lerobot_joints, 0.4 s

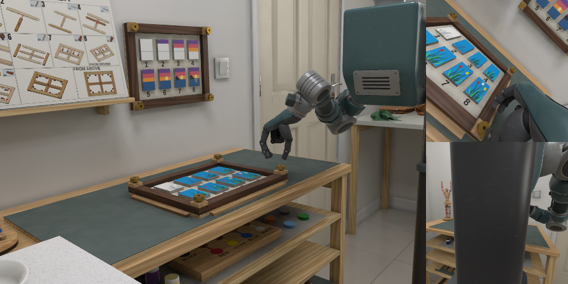R joints 45 17 -82 135 12 -115 82, 328 72 94, 0 0 -100, 99 13 0, 35, tips 15 22 124, 24 72 126, 6 72 125, -10 40 66, -22 40 58. Torso joints 700. Base. Camera -330 1006 357, 69 -70 -19, -72 -69 -4
{"j1.pos": 45.3, "j2.pos": 16.6, "j3.pos": -82.0, "j4.pos": 135.2, "j5.pos": 12.2, "j6.pos": -114.8, "j7.pos": 82.3, "grip.pos": 36, "thumb_x.pos": 14.8, "thumb_y.pos": 22.1, "thumb_z.pos": 124.1, "index_x.pos": 24.3, "index_y.pos": 72.1, "index_z.pos": 125.7, "middle_x.pos": 6.3, "middle_y.pos": 71.8, "middle_z.pos": 124.9, "ring_x.pos": -9.9, "ring_y.pos": 40.0, "ring_z.pos": 65.9, "little_x.pos": -22.0, "little_y.pos": 39.9, "little_z.pos": 58.4, "t1.pos": 700.1, "forward.pos": 0.0, "left.pos": 0.0, "turn_left.pos": 0.0}

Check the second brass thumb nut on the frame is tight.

{"j1.pos": 52.3, "j2.pos": 19.3, "j3.pos": -74.1, "j4.pos": 123.7, "j5.pos": 21.9, "j6.pos": -103.8, "j7.pos": 75.2, "grip.pos": 36, "thumb_x.pos": 14.7, "thumb_y.pos": 22.2, "thumb_z.pos": 124.1, "index_x.pos": 24.3, "index_y.pos": 72.7, "index_z.pos": 125.7, "middle_x.pos": 6.3, "middle_y.pos": 71.7, "middle_z.pos": 124.9, "ring_x.pos": -9.9, "ring_y.pos": 40.2, "ring_z.pos": 65.7, "little_x.pos": -20.9, "little_y.pos": 39.3, "little_z.pos": 59.6, "t1.pos": 698.8, "forward.pos": 0.0, "left.pos": -0.1, "turn_left.pos": 0.0}
